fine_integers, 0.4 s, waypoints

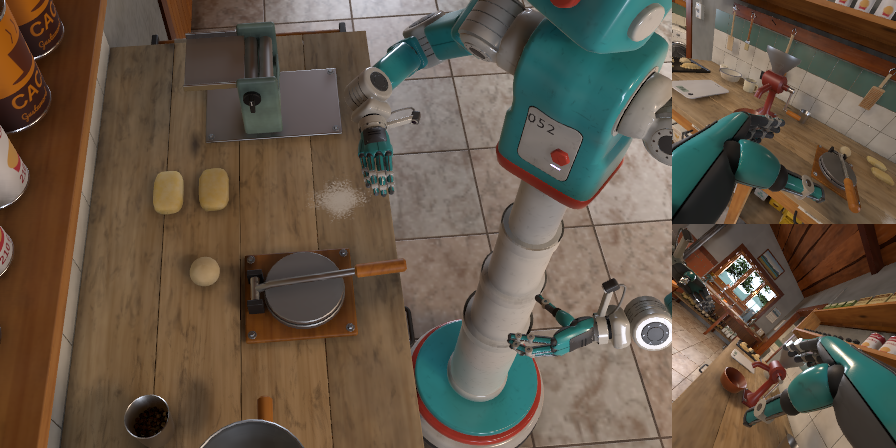R 263 -157 293, 44 56 -70, 56 44 70, 63, tips 10 -8 81, 14 69 82, 3 70 83, -8 70 80, -19 69 68. L 294 124 251, 6 -97 -25, -100 -7 2, 63, tips 10 8 81, 14 -69 82, 3 -70 83, -8 -70 80, -19 -69 68. Camera 811 231 1221, -40 -36 -84, -65 76 -2
26274,-15679,29301,11023,25018,11081,6340,986,-764,8132,1393,6945,8210,261,6986,8271,-827,7009,8027,-1856,6867,6760,29384,12395,25146,14554,-13445,11045,6340,994,757,8135,1393,-6941,8211,261,-6972,8271,-831,-7024,8021,-1857,-6865,6761

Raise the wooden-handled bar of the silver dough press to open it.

26244,-15634,19982,11020,25019,11085,6340,982,-761,8133,1394,6941,8211,259,6984,8273,-830,7005,8029,-1856,6864,6762,29396,12315,15759,14560,-13459,11048,6340,994,757,8135,1393,-6941,8211,261,-6972,8271,-830,-7024,8021,-1857,-6865,6761
